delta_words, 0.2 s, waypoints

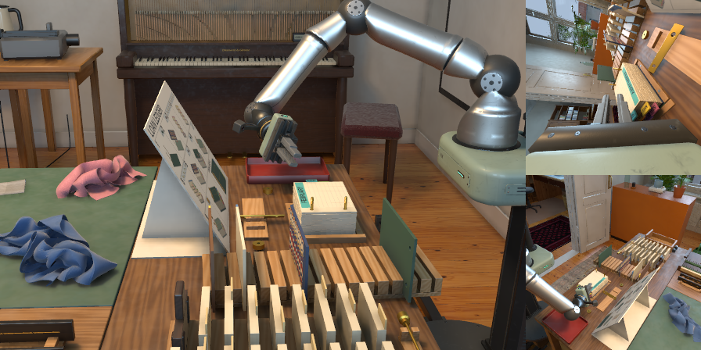R 73 455 1315, 36 20 -91, -35 94 7, 13. Base. Camera 575, 0 35 94, 100 -1 0

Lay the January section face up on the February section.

R left 42 up 19 near 84 tipnear 4 ccw 2 tipleft 25 B500500500
